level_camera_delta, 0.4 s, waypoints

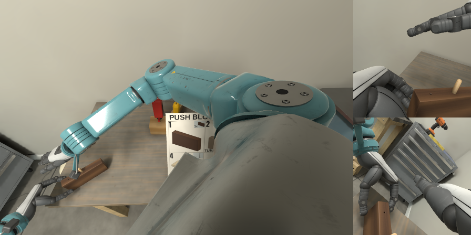R -379 508 206, -8 100 5, -99 -9 5, 30, tips 56 104 74, 27 144 97, 5 153 103. L -425 591 155, 65 57 50, 61 0 -79, 35, tips 15 -22 124, 21 -72 126, 4 -72 125. Base. Head -55 49. Camera 629, 0 76 65, 100 0 0

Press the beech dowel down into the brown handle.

R468499520497543493501t499500500i500502498m500500500 L500500500500500500501t500500500i499500500m500500500
